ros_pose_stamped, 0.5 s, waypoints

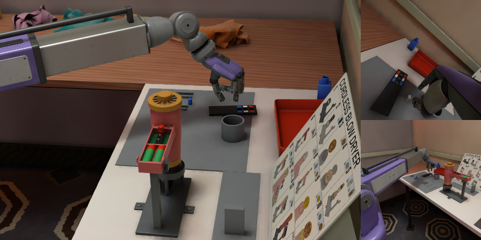R 709 486 75, 0 0 -100, 98 17 0, 6, tips 15 30 122, 15 66 123, 6 36 87, -8 31 78, -18 32 71. Base. Camera 1076 -865 795, -31 82 -49, 94 33 -4
pose: {position: {x: 0.7087, y: 0.4860, z: 0.0746}, orientation: {x: -0.643, y: -0.766, z: -0.002, w: 0.002}}
gripper: {position: 0.0059}
thumb: {thumb_x: 0.0153, thumb_y: 0.0299, thumb_z: 0.1222}
index: {index_x: 0.0155, index_y: 0.0655, index_z: 0.1227}
middle: {middle_x: 0.0061, middle_y: 0.0361, middle_z: 0.0868}
ring: {ring_x: -0.0084, ring_y: 0.0315, ring_z: 0.0781}
little: {little_x: -0.0184, little_y: 0.0319, little_z: 0.0706}
base: {forward: 0.0000, left: 0.0000, turn_left: 0.000}

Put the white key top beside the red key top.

pose: {position: {x: 0.7086, y: 0.4858, z: 0.0173}, orientation: {x: -0.642, y: -0.766, z: -0.003, w: -0.003}}
gripper: {position: 0.0055}
thumb: {thumb_x: 0.0156, thumb_y: 0.0307, thumb_z: 0.1222}
index: {index_x: 0.0155, index_y: 0.0657, index_z: 0.1226}
middle: {middle_x: 0.0061, middle_y: 0.0361, middle_z: 0.0869}
ring: {ring_x: -0.0084, ring_y: 0.0314, ring_z: 0.0776}
little: {little_x: -0.0181, little_y: 0.0320, little_z: 0.0710}
base: {forward: 0.0000, left: 0.0001, turn_left: 0.000}
